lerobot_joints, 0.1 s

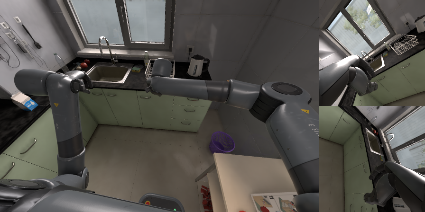R joints 85 29 -80 92 53 -62 38, 620 109 326, 19 -23 -96, 69 72 -3, 41, tips 17 18 123, 26 75 124, 6 76 125, -13 40 67. L joints 10 20 22 136 14 -93 9, 499 421 406, 32 10 -94, -91 -24 -34, 14, tips 16 -31 123, 25 -62 124, 6 -62 124, -13 -40 66. Torso joints 784. Base. Camera 129 13 738, 68 11 -73, 16 -99 0
{"right_j1.pos": 84.6, "right_j2.pos": 29.4, "right_j3.pos": -80.0, "right_j4.pos": 91.9, "right_j5.pos": 53.4, "right_j6.pos": -62.4, "right_j7.pos": 37.7, "right_grip.pos": 43, "right_thumb_x.pos": 16.8, "right_thumb_y.pos": 17.5, "right_thumb_z.pos": 123.4, "right_index_x.pos": 26.1, "right_index_y.pos": 75.2, "right_index_z.pos": 124.4, "right_middle_x.pos": 5.6, "right_middle_y.pos": 75.5, "right_middle_z.pos": 124.6, "right_ring_x.pos": -13.1, "right_ring_y.pos": 40.3, "right_ring_z.pos": 66.6, "left_j1.pos": 9.6, "left_j2.pos": 19.8, "left_j3.pos": 21.8, "left_j4.pos": 135.9, "left_j5.pos": 14.0, "left_j6.pos": -93.4, "left_j7.pos": 8.6, "left_grip.pos": 15, "left_thumb_x.pos": 16.2, "left_thumb_y.pos": -31.4, "left_thumb_z.pos": 123.4, "left_index_x.pos": 24.9, "left_index_y.pos": -62.1, "left_index_z.pos": 124.3, "left_middle_x.pos": 5.6, "left_middle_y.pos": -62.0, "left_middle_z.pos": 123.9, "left_ring_x.pos": -13.1, "left_ring_y.pos": -40.0, "left_ring_z.pos": 66.2, "t1.pos": 783.7, "forward.pos": 0.0, "left.pos": 0.0, "turn_left.pos": 0.0}

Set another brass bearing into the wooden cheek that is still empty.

{"right_j1.pos": 84.6, "right_j2.pos": 29.6, "right_j3.pos": -80.0, "right_j4.pos": 92.4, "right_j5.pos": 53.2, "right_j6.pos": -62.5, "right_j7.pos": 38.0, "right_grip.pos": 43, "right_thumb_x.pos": 16.9, "right_thumb_y.pos": 17.6, "right_thumb_z.pos": 123.5, "right_index_x.pos": 25.6, "right_index_y.pos": 75.1, "right_index_z.pos": 124.4, "right_middle_x.pos": 5.6, "right_middle_y.pos": 75.6, "right_middle_z.pos": 124.6, "right_ring_x.pos": -13.2, "right_ring_y.pos": 40.0, "right_ring_z.pos": 66.4, "left_j1.pos": 9.5, "left_j2.pos": 19.7, "left_j3.pos": 21.8, "left_j4.pos": 136.3, "left_j5.pos": 14.0, "left_j6.pos": -93.5, "left_j7.pos": 8.6, "left_grip.pos": 15, "left_thumb_x.pos": 16.3, "left_thumb_y.pos": -30.6, "left_thumb_z.pos": 123.5, "left_index_x.pos": 25.2, "left_index_y.pos": -62.1, "left_index_z.pos": 124.3, "left_middle_x.pos": 5.6, "left_middle_y.pos": -61.5, "left_middle_z.pos": 123.9, "left_ring_x.pos": -13.2, "left_ring_y.pos": -39.9, "left_ring_z.pos": 66.0, "t1.pos": 783.7, "forward.pos": 55.9, "left.pos": -1.1, "turn_left.pos": -2.4}
